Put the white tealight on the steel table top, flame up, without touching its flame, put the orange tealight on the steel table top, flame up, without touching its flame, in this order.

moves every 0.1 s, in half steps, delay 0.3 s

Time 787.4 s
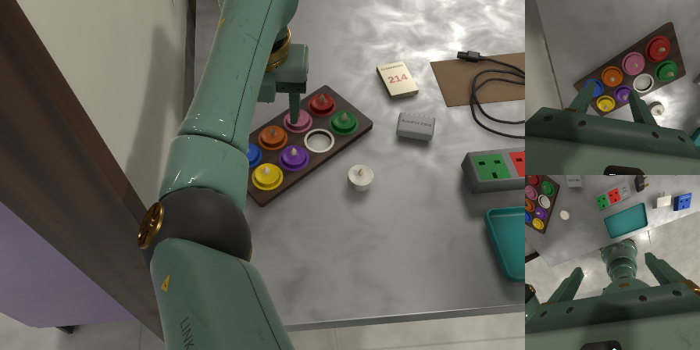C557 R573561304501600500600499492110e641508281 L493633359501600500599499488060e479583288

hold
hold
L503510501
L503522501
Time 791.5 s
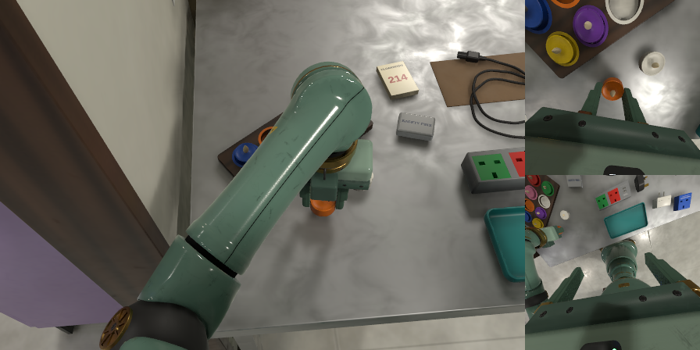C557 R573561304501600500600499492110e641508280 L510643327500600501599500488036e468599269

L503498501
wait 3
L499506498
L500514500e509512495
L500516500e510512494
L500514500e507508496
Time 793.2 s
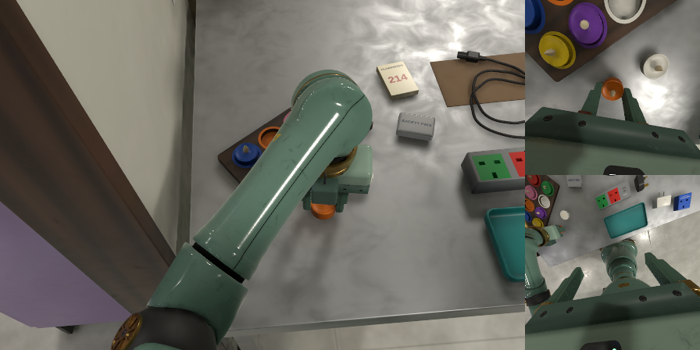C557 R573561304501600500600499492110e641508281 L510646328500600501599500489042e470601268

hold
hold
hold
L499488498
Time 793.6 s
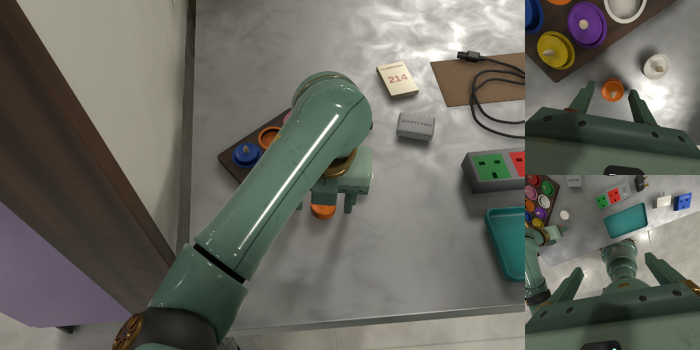C557 R573561304501600500600499492110e641508281 L510647328500600501599500489060e470601268

L499474498
L501450497
L501434497
L499426498
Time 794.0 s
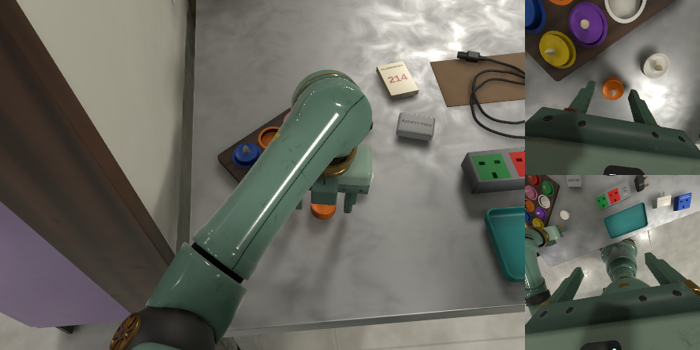C557 R573561304501600500600499492110e641508281 L510645328500600501599500489060e470601268

L500428496
L500444496497500499500e488466519
L499464498
L502482499
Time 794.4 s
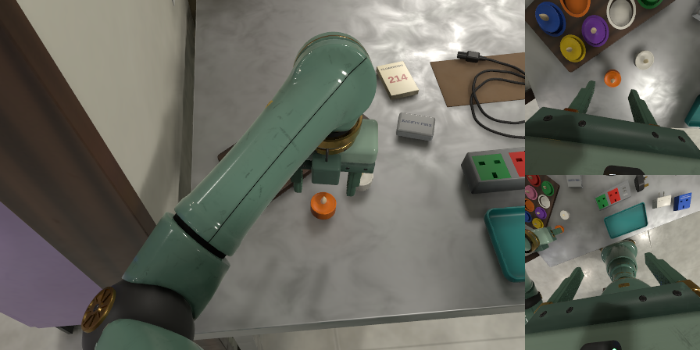C557 R573561304501600500600499492110e641508281 L510631328500600502599500489060e466594272

hold
hold
L499500498
hold
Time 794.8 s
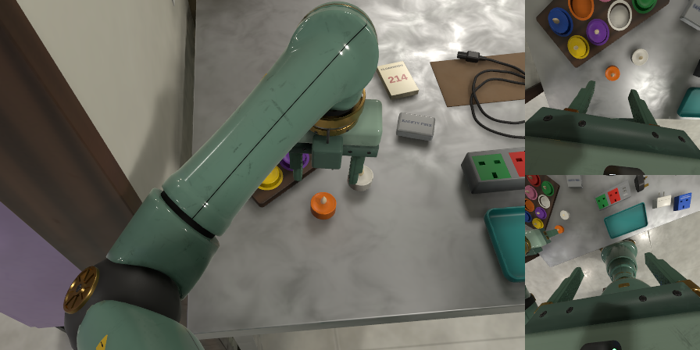C557 R573561304501600500600499492110e641508280 L511624328501600501599500488060e464588275

hold
hold
hold
hold
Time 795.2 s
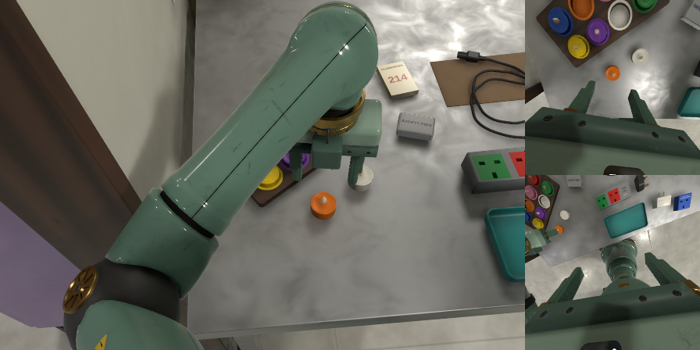C557 R573561304501600500600499492110e641508281 L510624328501600501599500488060e464588275

hold
hold
hold
hold
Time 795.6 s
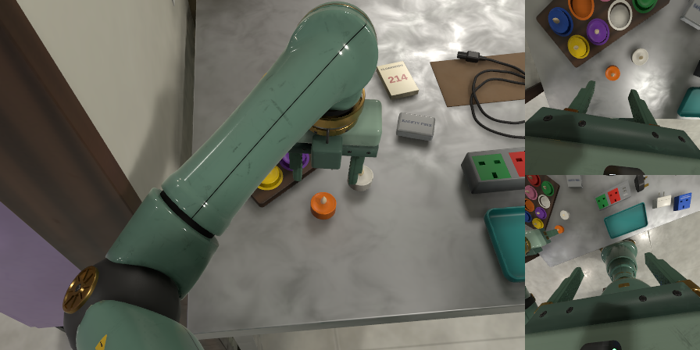C557 R573561304501600500600499492110e641508280 L510624328501600501599500488060e464588275

done
